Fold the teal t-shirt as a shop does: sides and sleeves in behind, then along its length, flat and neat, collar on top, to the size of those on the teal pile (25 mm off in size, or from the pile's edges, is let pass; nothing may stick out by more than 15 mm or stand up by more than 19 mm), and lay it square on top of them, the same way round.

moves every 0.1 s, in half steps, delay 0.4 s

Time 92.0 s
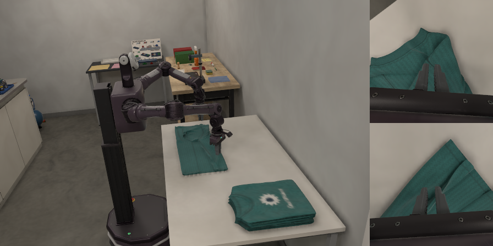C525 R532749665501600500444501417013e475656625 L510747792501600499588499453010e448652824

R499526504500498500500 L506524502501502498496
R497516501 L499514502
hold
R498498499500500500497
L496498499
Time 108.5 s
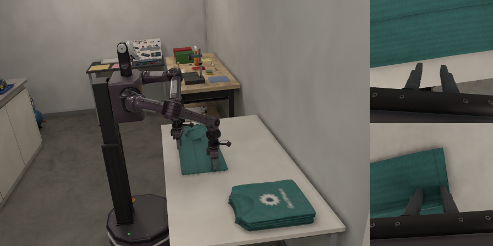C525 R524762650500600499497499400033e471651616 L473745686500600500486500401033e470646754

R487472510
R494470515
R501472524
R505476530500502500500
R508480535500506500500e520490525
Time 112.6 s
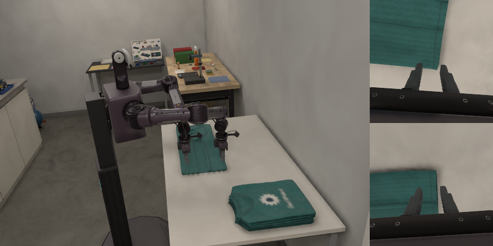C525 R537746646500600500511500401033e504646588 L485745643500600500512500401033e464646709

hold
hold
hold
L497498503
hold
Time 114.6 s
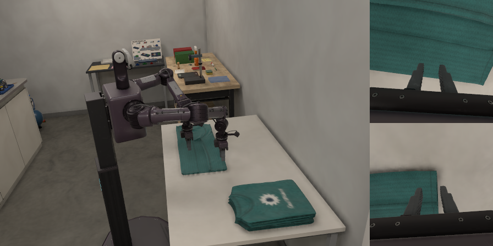C525 R537746646500600500511500401033e504646587 L488746683500600500518500402025e456643740

L505500590500496500500
L506500588500496500500
L506500588500496500500
L506502588502496501497
L506500588503496499500e474496522
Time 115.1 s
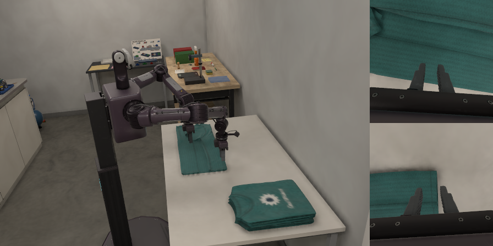C525 R537746646500600500511500401033e504646587 L490746708500600499521499402022e446640754

L504500588501496498500e476492518
L504500588500496500500e478498517
L506500588500496500497e481508516
L505506586500496500500e483522517
L502512582e486524514
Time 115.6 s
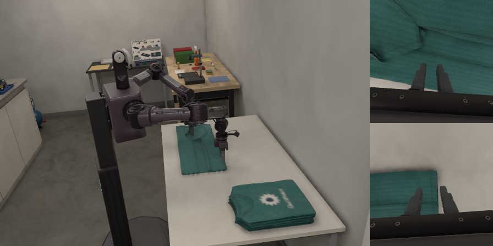C525 R537746646500600500511500401033e504646587 L492747732500600500525500403019e436640763

L500522575500498500500e495524507
L498532566e498534506
L495536552e501538503
L490538537503500499497
L488536519503500499497
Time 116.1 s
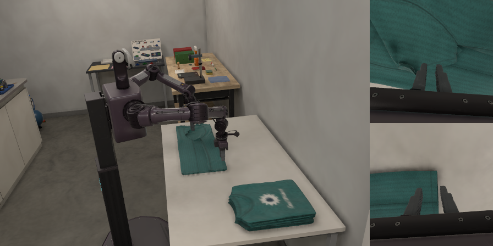C525 R537746646500600500511500401033e504646587 L494748754500600499528499404016e430642769

L487530510
L490516503500500500497
hold
hold
hold
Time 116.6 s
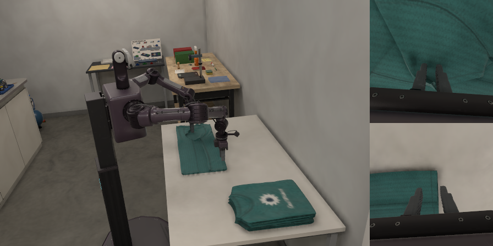C525 R537746646500600500511500401033e504646587 L492759767500600500528500404016e428649770

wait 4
L499498497
hold
hold
hold
L493498497
L484498496
L480498496
L475498497
L474500496
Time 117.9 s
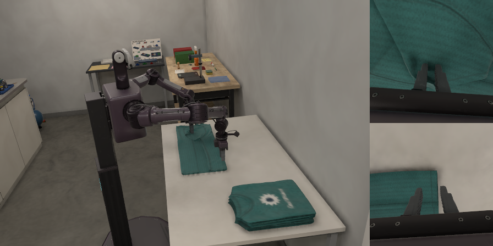C525 R537746646500600500511500401033e504646587 L492761767500600500528500404013e428650770

L474500496
L474498496
L474498496
L474500496
L474502496
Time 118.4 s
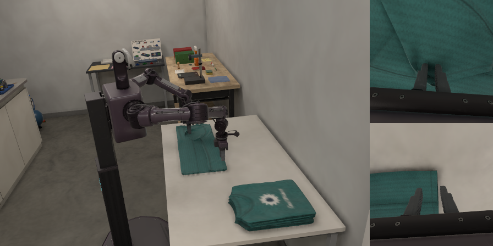C525 R537746646500600500511500401033e504646587 L486761767500600500528500404013e424650773

L474502496
L474502494
L474500494e481510510
L476498495e482512508
L483490500e487504506
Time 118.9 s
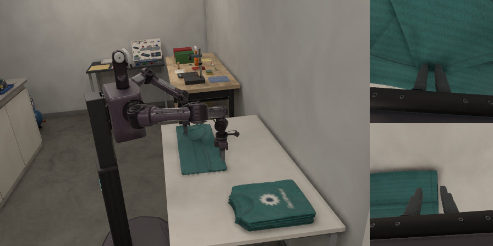C525 R537746646500600500511500401033e504646587 L480761766500600500528500404013e418650775

L492480499
L494474498
L495474496
L496474494
L497474492
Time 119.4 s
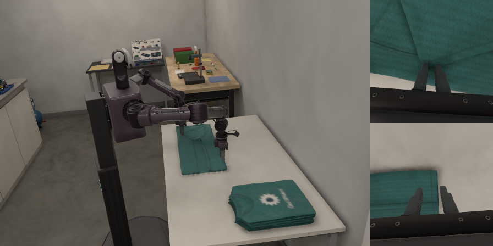C525 R537746646500600500511500401033e504646587 L474761765500600500528500404013e412651778

L498476493
L498476493
L499474491
L497474490
L497478490
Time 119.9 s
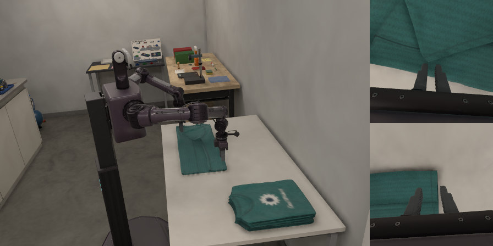C525 R537746646500600500511500401033e504646587 L473754764500600500528500404013e409648779

L498482493
L498486495
L498490495
L499494497
hold
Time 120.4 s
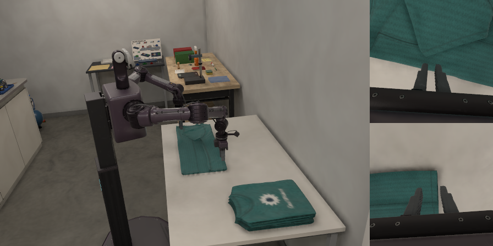C525 R537746646500600500511500401033e504646587 L473748763500600500528500404013e408646779

hold
hold
L500498474500500500503
R496500499 L503500449500502500500
L505500433
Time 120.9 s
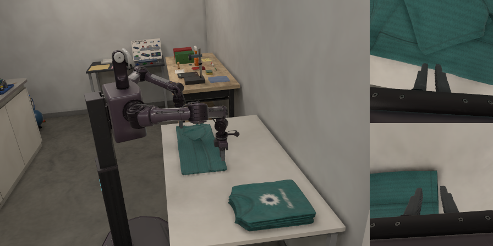C525 R537746646500600500511500401033e504646587 L473746762500600500528500404013e408646779

L506498425501504498506e537496489
R498502499 L506498421501504498500e543496485
R496502500 L506500414500504500500e550500481
L506500414500504500500e555502476
R496500500 L508498415500504500503
